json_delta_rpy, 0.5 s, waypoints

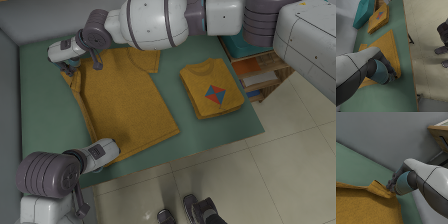R 742 190 95, 17 20 -97, 35 90 25, 0, tips 18 54 153, 34 54 152, 6 66 155. L 381 187 71, 11 30 -95, -35 90 24, 0, tips 17 -50 153, 30 -61 154, 6 -59 154. Base. Camera 212 43 721, 34 -17 -93, -42 -91 2

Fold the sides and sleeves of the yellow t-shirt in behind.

{"right": {"position": {"x": 1.8, "y": -38.4, "z": -7.5}, "rotation": {"roll": 3.9, "pitch": 0.3, "yaw": 1.7}, "thumb": {"thumb_x": 6.0, "thumb_y": 24.9, "thumb_z": -11.0}, "index": {"index_x": -5.0, "index_y": -9.2, "index_z": -4.3}, "middle": {"middle_x": 0.8, "middle_y": -11.5, "middle_z": -5.3}}, "left": {"position": {"x": 0.2, "y": -12.8, "z": -2.3}, "rotation": {"roll": 5.6, "pitch": -1.5, "yaw": -2.5}, "thumb": {"thumb_x": 6.7, "thumb_y": -26.8, "thumb_z": -11.0}, "index": {"index_x": -1.1, "index_y": 18.3, "index_z": -7.8}, "middle": {"middle_x": 0.5, "middle_y": 7.9, "middle_z": -4.0}}, "base": {"forward": 0.1, "left": 0.1, "turn_left": 0.0}}
